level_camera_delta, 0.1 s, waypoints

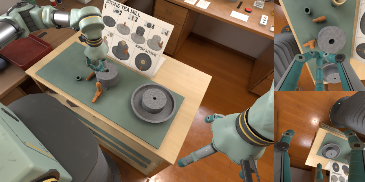R 210 399 92, 0 100 0, -77 0 63, 142, tips 0 -82 147, 71 41 147, -71 41 147. L -129 575 485, 1 100 -2, 21 1 98, 2, tips 0 10 145, 7 -4 145, -8 -4 145. Base. Camera 1525, 6 84 54, 100 -7 0

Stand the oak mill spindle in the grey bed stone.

R500500500 L493504510500509499533t500518501i517490502m484491502 B501499500
